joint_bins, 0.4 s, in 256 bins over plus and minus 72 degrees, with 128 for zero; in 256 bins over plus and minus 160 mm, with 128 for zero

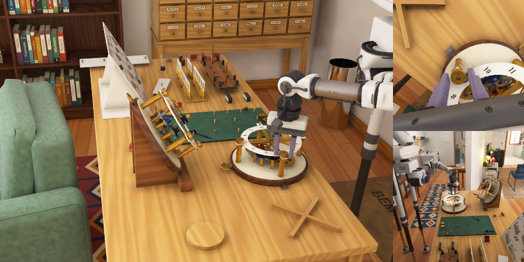R joints -87 104 87 134 77 82 -110, 562 109 110, 0 0 -100, 89 -45 0, 33. Torso joints 605. Base. Camera 1021 1296 848, -14 -87 -48, -99 15 2

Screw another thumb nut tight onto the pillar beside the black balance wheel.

128 128 128 128 128 128 128 0 128 128 128 128
